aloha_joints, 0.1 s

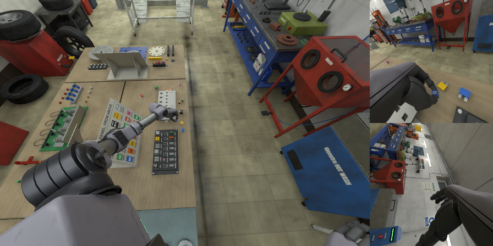R joints -11 52 135 154 46 -163, 509 -376 1269, 72 -62 -30, 67 53 52, 96, tips 15 -12 123, 26 105 124, 5 106 125, -16 106 122, -40 102 103. L joints 1 35 74 52 -45 2, 458 493 912, 0 -31 -95, -97 -24 8, 0, tips 14 -36 124, 21 -57 125, 5 -44 63, -12 -42 56, -28 -39 51. Torso joints 667. Base. Camera 201 51 1763, 31 38 -87, 78 -63 0
[0.024, 0.606, 1.285, 0.914, -0.779, 0.042, 0.00, 0.014, -0.036, 0.124, 0.021, -0.057, 0.125, 0.005, -0.044, 0.063, -0.012, -0.042, 0.056, -0.028, -0.039, 0.051, -0.199, 0.900, 2.351, 2.692, 0.805, -2.845, 1.00, 0.015, -0.012, 0.123, 0.026, 0.105, 0.124, 0.005, 0.106, 0.125, -0.016, 0.106, 0.122, -0.040, 0.102, 0.103, 0.667, 0.000, 0.000, 0.000]

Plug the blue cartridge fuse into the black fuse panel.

[-0.051, 0.637, 1.386, 0.930, -0.788, 0.066, 0.00, 0.018, -0.051, 0.119, 0.020, -0.041, 0.119, 0.005, -0.045, 0.063, -0.012, -0.043, 0.056, -0.028, -0.040, 0.051, -0.202, 0.901, 2.352, 2.691, 0.806, -2.844, 1.00, 0.015, -0.012, 0.123, 0.026, 0.105, 0.124, 0.005, 0.106, 0.125, -0.016, 0.106, 0.122, -0.040, 0.102, 0.103, 0.667, 0.000, 0.000, 0.000]
